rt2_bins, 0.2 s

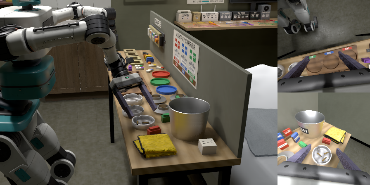R 518 -168 66, 45 -62 -64, -81 -59 0, 110. L 381 293 128, 0 0 -100, 0 100 0, 128. Base. Camera 435 -1337 606, 5 93 -36, 100 -6 0

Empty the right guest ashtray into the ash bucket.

0 128 128 126 128 128 128 36 128 128 128 128 128 128 0 128 128 128
